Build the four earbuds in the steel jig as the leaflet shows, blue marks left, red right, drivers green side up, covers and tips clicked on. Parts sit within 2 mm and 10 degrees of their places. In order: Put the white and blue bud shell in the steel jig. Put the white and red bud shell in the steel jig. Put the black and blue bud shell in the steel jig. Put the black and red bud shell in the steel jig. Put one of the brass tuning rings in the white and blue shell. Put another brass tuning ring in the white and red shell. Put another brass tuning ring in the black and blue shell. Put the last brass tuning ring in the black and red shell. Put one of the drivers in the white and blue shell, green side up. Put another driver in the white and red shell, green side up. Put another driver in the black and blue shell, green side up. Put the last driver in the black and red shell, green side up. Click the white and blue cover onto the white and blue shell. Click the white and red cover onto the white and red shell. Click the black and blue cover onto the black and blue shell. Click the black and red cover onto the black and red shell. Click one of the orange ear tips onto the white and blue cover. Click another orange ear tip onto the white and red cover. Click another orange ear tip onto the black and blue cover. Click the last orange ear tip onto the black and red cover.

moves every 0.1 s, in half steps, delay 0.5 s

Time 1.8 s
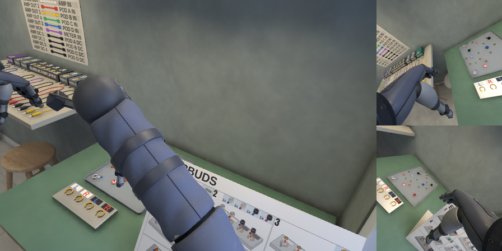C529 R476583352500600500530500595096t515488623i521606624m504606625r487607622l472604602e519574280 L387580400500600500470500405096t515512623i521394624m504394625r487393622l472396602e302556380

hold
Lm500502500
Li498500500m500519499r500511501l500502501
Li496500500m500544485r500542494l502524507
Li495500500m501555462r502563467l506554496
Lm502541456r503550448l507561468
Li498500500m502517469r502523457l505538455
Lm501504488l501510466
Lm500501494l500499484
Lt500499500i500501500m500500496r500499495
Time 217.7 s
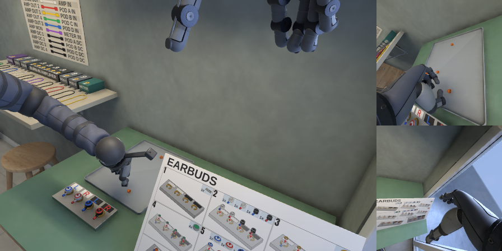C529 R513507306500600500593500537096t515488623i521606624m504606625r487607622l472604602e501490223 L457637399500600501509501400007t517468607i518437608m507457574r490460566l479461559e389576409

L499508498499528498500
L500506500500520500500
L500504500500512500500
hold
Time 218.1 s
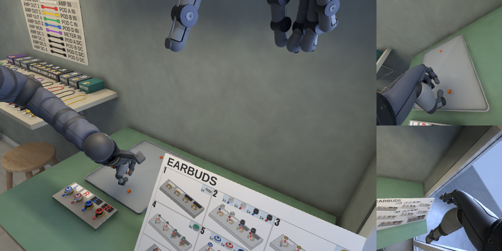C529 R512507306500600500593500537096t515488623i521606624m504606625r487607622l472604602e501490223 L457637399500600501474501403008t517469606i518437608m507457574r490460566l479461559e384570413

L500502500
hold
L500500500
hold
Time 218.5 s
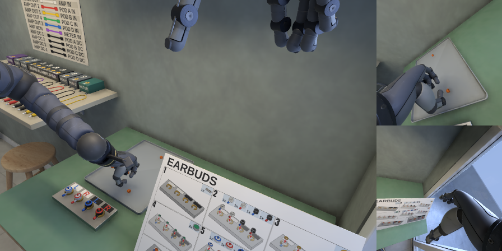C529 R512507306500600500593500537096t515488623i521606624m504606625r487607622l472604602e501490223 L458639398500600501455501411008t517469607i518437608m507457574r490460566l479461559e380566415

hold
L500514500492500488500
L500528500488502477500
L497532503485500472500e469482505
L496530502485500472500
L498530501490500483500
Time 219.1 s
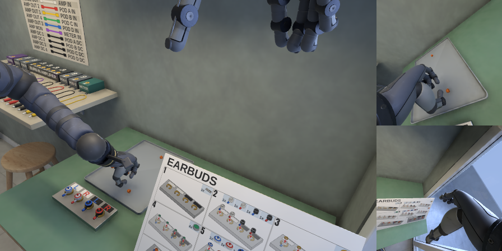C529 R512507306500600500593500537096t515488623i521606624m504606625r487607622l472604602e501490223 L458639399500600500455501411008t517469607i518437608m507457574r490460566l479461559e380566415

L499528498
L502520499
L500516500
L498510501
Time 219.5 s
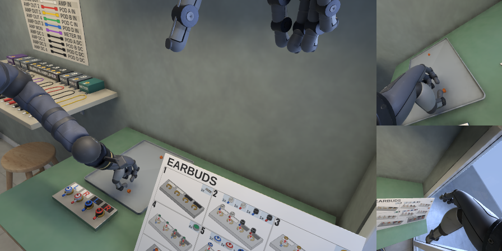C529 R512506306500600500593500537096t515488623i521606624m504606625r487607622l472604602e501490223 L458644399516598492455500411008t517469607i518437608m507457574r490460566l479461559e374563416

L497506499
hold
hold
L502500499
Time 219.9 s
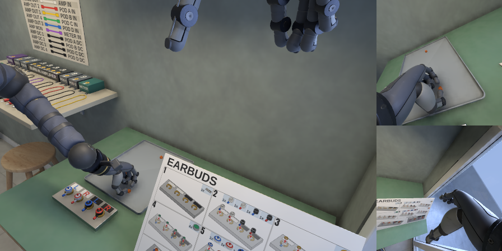C529 R512507306500600500593500537096t515488623i521606624m504606625r487607622l472604602e501490223 L458649398521597489455500411008t517469607i518437608m507457574r490460566l479461559e373565415

hold
hold
hold
Lt500495500i500505500
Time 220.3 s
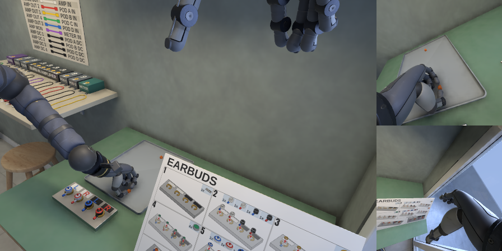C529 R512507306500600500593500537096t515488623i521606624m504606625r487607622l472604602e501490223 L458651398521597489455500411008t517469607i518437608m507457574r490460566l479461559e373566414

hold
Li500505500
Li500505500
Lt500501500i500501500
Lt500501498i500502498r500500499
Lt501499498m500500497r500500497l501500498
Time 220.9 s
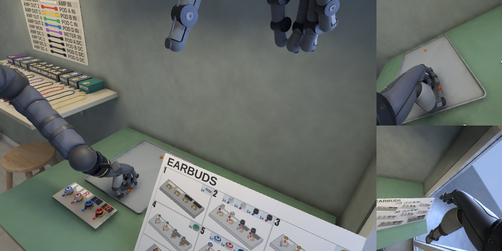C529 R512507306500600500593500537096t515488623i521606624m504606625r487607622l472604602e501490223 L458651398521597489455500411006t517468607i518438608m507457574r490460566l479461559e374566414

Lt501498499i501504499
Lm500500497r500500497l501500497
Lt500499500i500502500m500500497r500500497
Lr500499498l500499498
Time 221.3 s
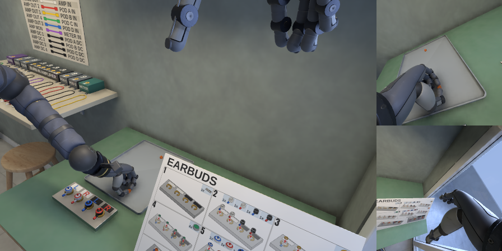C529 R512507306500600500593500537096t515488623i521606624m504606625r487607622l472604602e501490223 L458651398521597489455500411001t517465607i518442608m507457574r490460566l479461559e374566414

hold
hold
hold
L500488500
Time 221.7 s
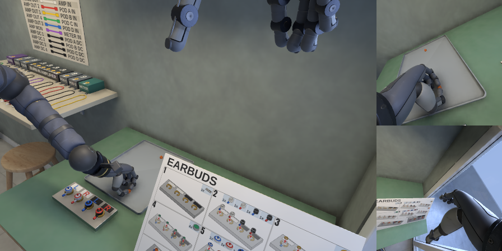C529 R512507306500600500593500537096t515488623i521606624m504606625r487607622l472604602e501490223 L458651398521597489455500411000t518466606i519444608m507456571r490460563l479461557e374566414

L500476500
L500466500504504505500t500497499i501503499
L500462500507508510500
L502458499506508513500
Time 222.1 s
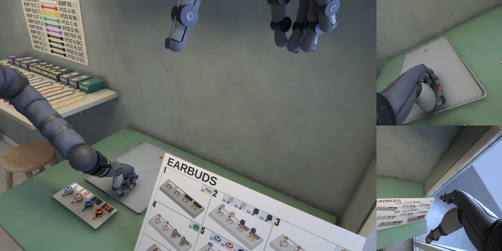C529 R512507306500600500593500537096t515488623i521606624m504606625r487607622l472604602e501490223 L458651398521597489455500411000t518466606i519444608m507456568r490459561l479460555e374566414

L502460499507508515500
L503476501513512518500i500502499
L503492501516514521500
L504498498517516523500
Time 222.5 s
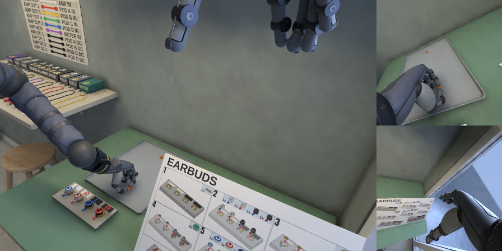C529 R512507306500600500593500537096t515488623i521606624m504606625r487607622l472604602e501490223 L458646398519598490453500412000t518466606i519444608m507456568r490459561l479460555e373563416

L503500497518516525500
L502500499520516524500
L502500499520516524500
L502500499520516524500
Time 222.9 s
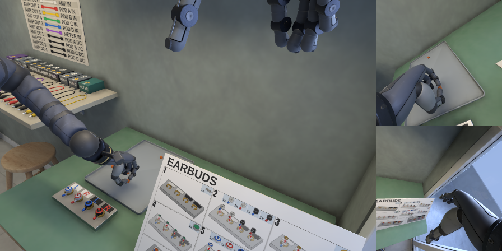C529 R512507306500600500593500537096t515488623i521606624m504606625r487607622l472604602e501490223 L458639399506600497446501416000t518465606i519444608m507456568r490459561l479460555e376562417

L501500497519516522500e535510495
L501500497521516521500
L501500497522516521500
L501500497522516519500
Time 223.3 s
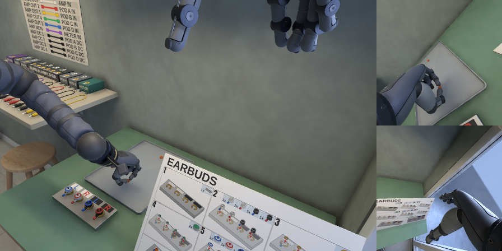C529 R512507306500600500593500537096t515488623i521606624m504606625r487607622l472604602e501490223 L458639399489599510437501423000t518465606i519444608m507456568r490459561l479460555e383566415

L503500497523516518500
L501500497523516518500
L501502497523516518500
L501502497523516518500
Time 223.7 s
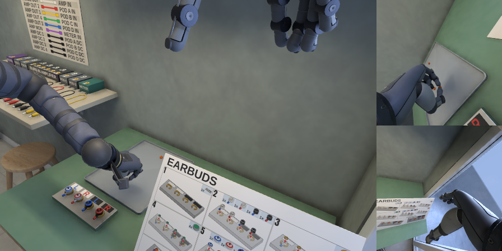C529 R512507306500600500593500537096t515488623i521606624m504606625r487607622l472604602e501490223 L457639399475593527428501431000t518465606i519444608m507456568r490459561l479460555e390568414

L499504498523516518500
L499518498520512515500
L499532498516510511500
L499538498512508508500
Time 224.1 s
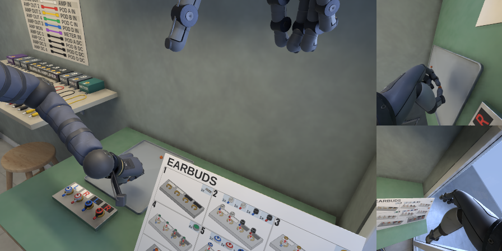C529 R512507306500600500593500537096t515488623i521606624m504606625r487607622l472604602e501490223 L457638399468584543421501439000t518465606i519444608m507456568r490459561l479460555e394571412

L499538498511508506500
L499532498e514512487
L500522500503502501500
L502514499
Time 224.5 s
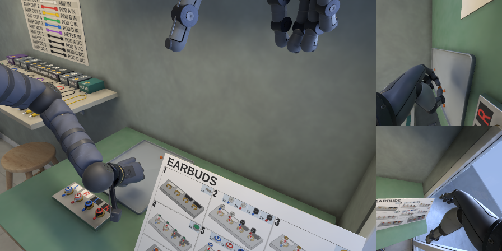C529 R512507306500600500593500537096t515488623i521606624m504606625r487607622l472604602e501490223 L457640400464571560414500448000t518465606i519444608m507456568r490459561l479460555e399574409

L499512498
L500508500
hold
L500502500
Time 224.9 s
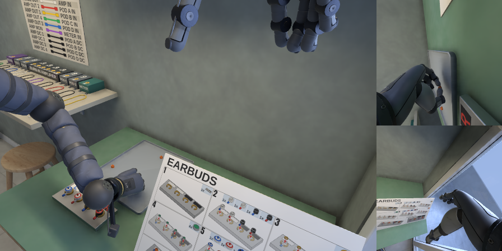C529 R512507306500600500593500537096t515488623i521606624m504606625r487607622l472604602e501490223 L457648400464564568412500453000t518465606i519444608m507456568r490459561l479460555e402578406

hold
L500502500
L500502500
hold
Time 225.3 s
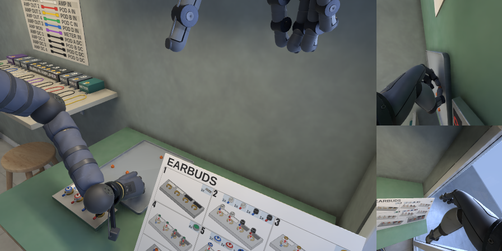C529 R512507306500600500593500537096t515488623i521606624m504606625r487607622l472604602e501490223 L457650400464564568412500453000t518465606i519444608m507456568r490459561l479460555e402579405

hold
hold
Lt500499499i500501499
Lt500501500i500501500
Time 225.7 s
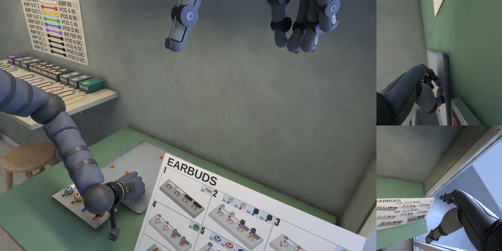C529 R512507306500600500593500537096t515488623i521606624m504606625r487607622l472604602e501490223 L457650399464564568412500453000t518465606i519444608m507456568r490459561l479460555e402579405

Lt500502500i500498500
Lt500503501i500497500
Lt500504500i500495500
Lt500505501i499495500
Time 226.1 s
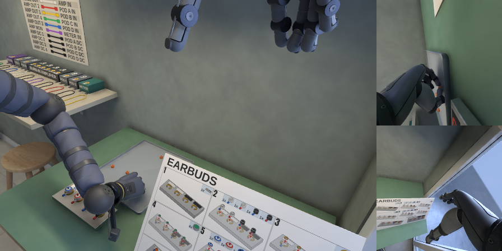C529 R512507306500600500593500537096t515488623i521606624m504606625r487607622l472604602e501490223 L457650399464564568412500453000t518465606i519444608m507456568r490459561l479460555e402579405

hold
Lt500502500i499497501
Li500499501
hold
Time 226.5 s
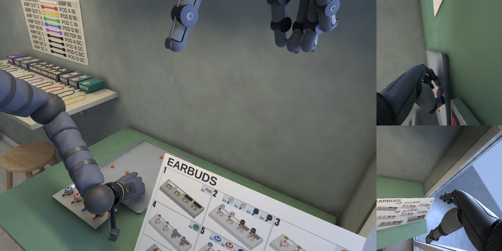C529 R512507306500600500593500537096t515488623i521606624m504606625r487607622l472604602e501490223 L457650399464564568412500453003t517468606i519443607m507456568r490459561l479460555e402579405

Li500501500
Lt500498500
hold
hold
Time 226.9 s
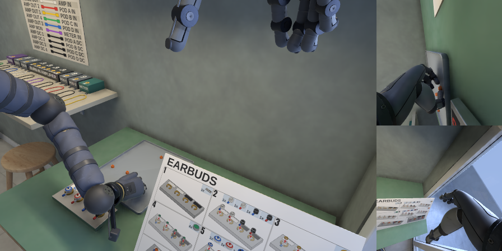C529 R512507306500600500593500537096t515488623i521606624m504606625r487607622l472604602e501490223 L457650399464564568412500453010t517472606i518438608m507456568r490459561l479460555e402579405

Li501501500
L500492500
L499478498i501501499
L500474500494500496500i499498500m500500502r500500502l500500502
L500482500483500490500m500500504r500501503l500501502
L499488503472500486500i499498500m500500504l500501503
L499490503469500485500m499500503r500500502l500500502
L499490503471500484500m499500502r500500502l500500502
L498490501471500484500r500500502
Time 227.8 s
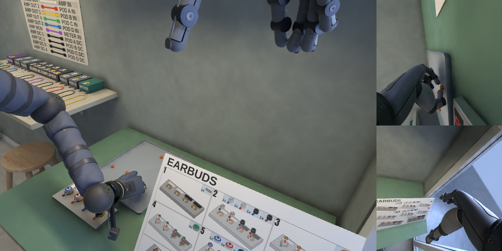C529 R512507306500600500593500537096t515488623i521606624m504606625r487607622l472604602e501490223 L457647399464565567412500453007t517470606i519439608m507456568r490459561l479460555e401578406

L499492503470500483500m500500501
L497492503468500483500
L497492503469500485500e464458523
L499490503471500484500
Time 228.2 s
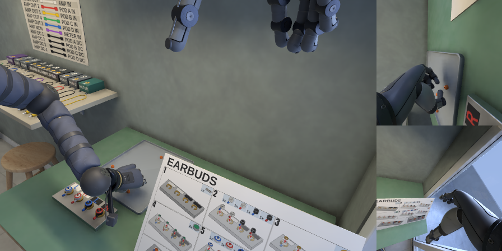C529 R512507306500600500593500537096t515488623i521606624m504606625r487607622l472604602e501490223 L458645399471580553412500453008t517470606i518437608m506457573r490460564l478461558e393572412

L499492503471498484500
L496494502471500484500
L497492503470500483500
L498492505468500483500
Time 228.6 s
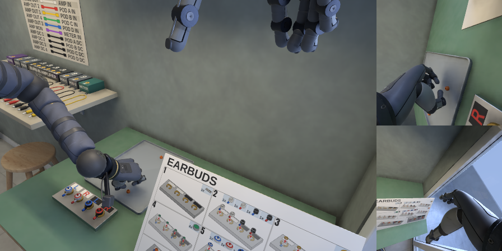C529 R512507306500600500593500537096t515488623i521606624m504606625r487607622l472604602e501490223 L458644399482592534412500453008t517470606i518437608m506457574r490460566l478461559e385564416

L499494503477500488500
L499498503489500494500
L500500500
hold
